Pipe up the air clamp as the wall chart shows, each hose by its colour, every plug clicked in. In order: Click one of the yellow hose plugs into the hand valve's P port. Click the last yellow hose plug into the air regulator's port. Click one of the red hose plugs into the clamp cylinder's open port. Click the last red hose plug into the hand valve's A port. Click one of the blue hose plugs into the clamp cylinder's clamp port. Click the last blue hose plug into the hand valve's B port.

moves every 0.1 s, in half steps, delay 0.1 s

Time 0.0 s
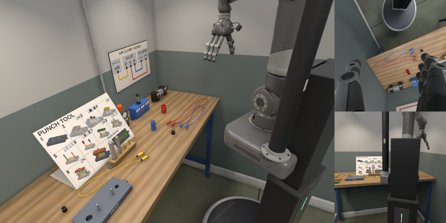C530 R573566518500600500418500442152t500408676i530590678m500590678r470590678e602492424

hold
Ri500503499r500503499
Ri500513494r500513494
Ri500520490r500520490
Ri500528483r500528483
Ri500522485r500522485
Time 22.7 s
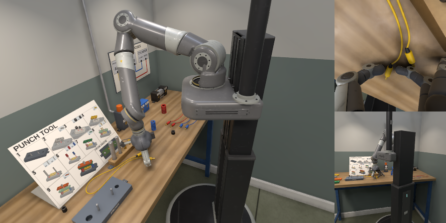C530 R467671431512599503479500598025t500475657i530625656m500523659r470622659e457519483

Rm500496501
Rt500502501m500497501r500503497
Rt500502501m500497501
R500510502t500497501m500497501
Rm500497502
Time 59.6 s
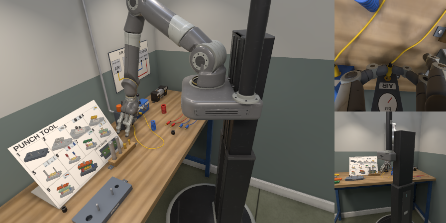C530 R436662500485599500463495407007t500483658i530594677m500513660r470594677e473499492

R493502503
R493500503
R493500503
Rt500513492m500481489r500501500
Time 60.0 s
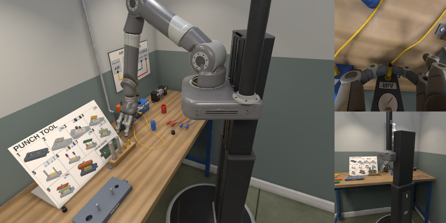C530 R434662500485599500463495407007t500483658i530594677m500513660r470594677e473499492

Rt500515491m500478487
Rt500517489m500475484
Rt500519487m500472481
R493500503t500522485m500468477
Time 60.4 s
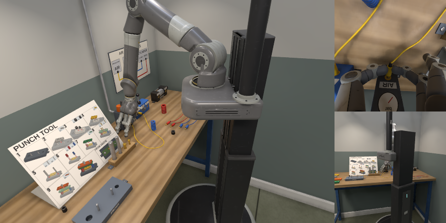C530 R434662500485599500463495407007t500483658i530594677m500513660r470595676e473499492

R487500504
R481498505t500523484m500468477
R477498506
R477500504
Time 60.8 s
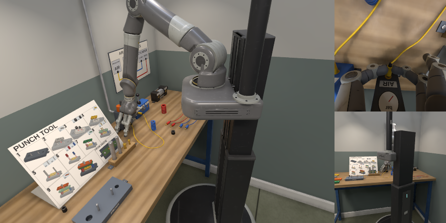C530 R433662501485599500463495407006t500483658i530594677m500512660r470595676e472500492

R473498506
R468498509
R464498512t500522485m500467475
R468498511
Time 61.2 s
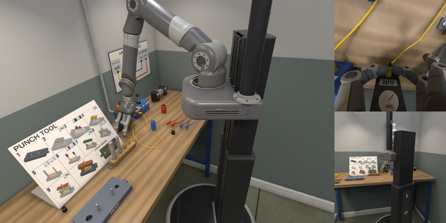C530 R432662502486599500462495408006t500483658i530594677m500512659r470595676e472501493

hold
R470498509
R479498507
R487498504
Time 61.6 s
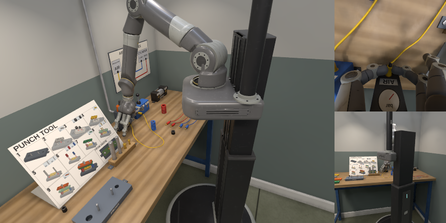C530 R432662502486599500462495408006t500483658i530594677m500512659r470595676e472501493

R496500501
R502500500
hold
hold
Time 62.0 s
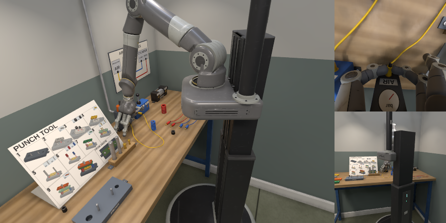C530 R432662502485599500463495407006t500483658i530594677m500512659r470595676e472500493

hold
R502500498t500514492m500478487
Rt500502499m500495499
Rt500499500m500501500
Rt500498500m500502500
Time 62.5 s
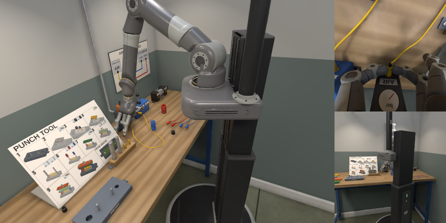C530 R432662502485599500463495407007t500483658i530594677m500512660r470595676e473500493

Rt500497499m500503499
Rt500494499i500506497m500506499r500505497
Rt500490501i500517491m500510500r500517491
Rt500494500i500517491r500520488
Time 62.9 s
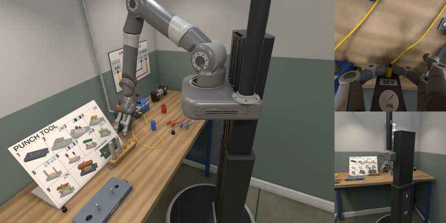C530 R432662501485599500463495407014t500479658i530595676m500516660r470596676e473500493

Rt500498500i500516490m500504500r500516490
Ri500514489m500501500r500512491
R502496500i500512490r500510492
R509484497r500507494
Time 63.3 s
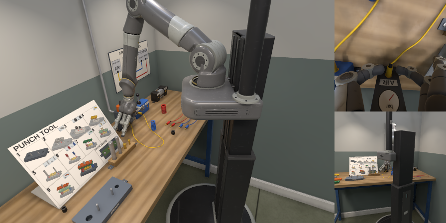C530 R432662501485599500463495407027t500474658i530616664m500524660r470617664e473500493

R519470493i500505496
R535460485r500502498
R551458484
R577468500498502500500r500501499
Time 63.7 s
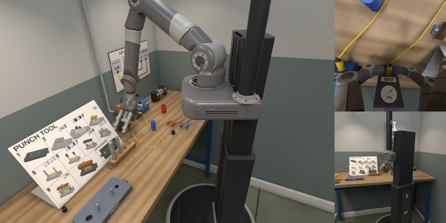C530 R437656500485599500463495407026t500474658i530625657m500524660r470624658e476494491

R597480515498508500500
R592490521500532500500
R574496518500556498500
R557500511501566496500
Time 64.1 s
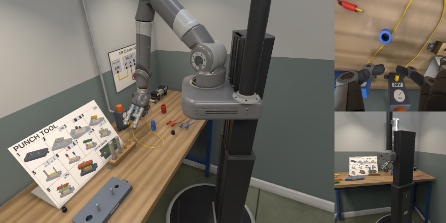C530 R455651502484599502453494412026t500474658i530625657m500524660r470624657e486486493

R547500511500568498500e498494488
R544500513500568498500e499496492
R544500513500568498500
R541500511500568498500
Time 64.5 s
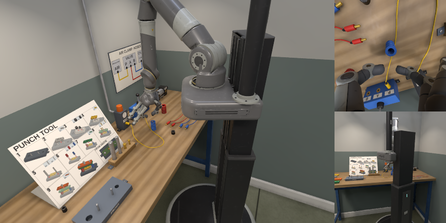C530 R467651505489599509415495448026t500474658i530625657m500524660r470624657e486485491

R539500510500568498500
R537500510500568498500
R531502509500566498500
R523502506500562498500
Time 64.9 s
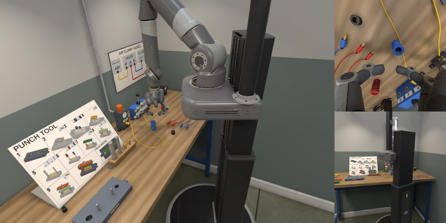C530 R476651508496599513400496499026t500474658i530625657m500524660r470624657e486484490

R519502505500560498500
R515502504500558500500
R512502502498558500500
R512502502498558498500
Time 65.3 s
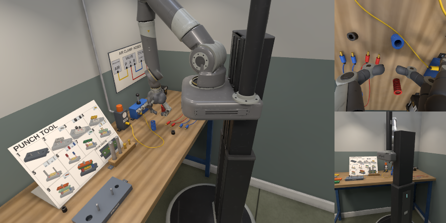C530 R481651509502599513411496545026t500474658i530625657m500524660r470624657e483485487

R510502502500558498500
R508502503500558500500
R510502504500558500500
R512502504498558498500
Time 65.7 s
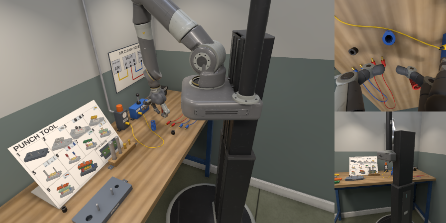C530 R483652509508599510440497580026t500474658i530625657m500524660r470624657e477486482

R512502502498558498500e463520464
R510502504500558500500e468520471
R512502504500554500500
R508502503500532500500
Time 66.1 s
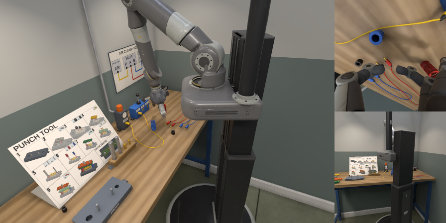C530 R486652510512599504483498598026t500474658i530625657m500524660r470624657e470490475

R502502500500510500500
hold
hold
R504500501500524500500
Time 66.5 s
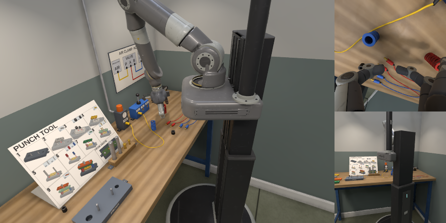C530 R487653510512599502498498600026t500474658i530625657m500524660r470624657e468492474

R510500502500550500500
R510502502500558500500
R510504504500560500500
R510502502500560500500
